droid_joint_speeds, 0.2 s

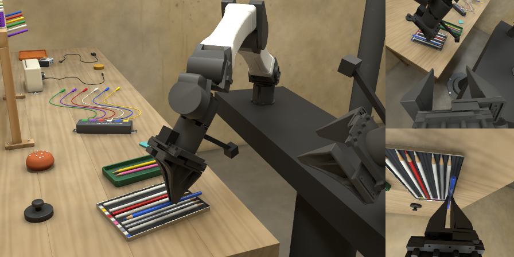R joints 51 58 50 42 107 29, 448 134 48, 52 18 -83, -31 95 1, 7. L joints -44 -18 141 79 41 81, 252 266 192, 36 -71 -60, -76 -60 25, 75. Camera 644 838 489, -28 -88 -38, -95 30 2

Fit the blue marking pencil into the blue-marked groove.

[0.05, 0.05, 0.02, -0.06, 0.04, 0.06, 0.93, 0.00, 0.00, 0.00, 0.00, 0.00, 0.00, 0.00]
